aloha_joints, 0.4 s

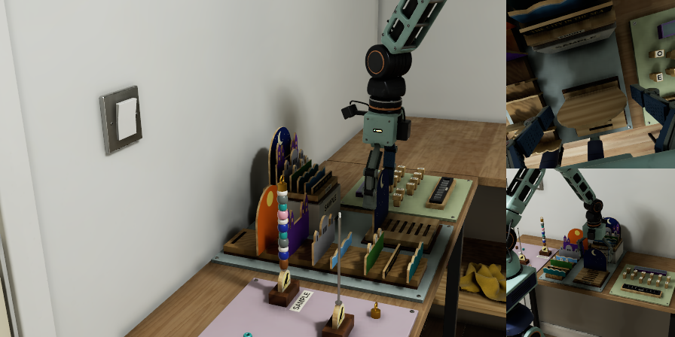R joints 21 37 -3 109 5 32 -32, 469 -185 81, 4 0 -100, 7 -100 0, 138. Torso joints 397. Camera 89 1000 561, 47 -82 -32, -87 -49 -3
[0.371, 0.642, -0.048, 1.905, 0.086, 0.565, -0.552, 1.00, 0.397]

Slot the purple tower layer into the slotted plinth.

[0.332, 0.545, -0.054, 1.858, 0.078, 0.713, -0.507, 1.00, 0.397]
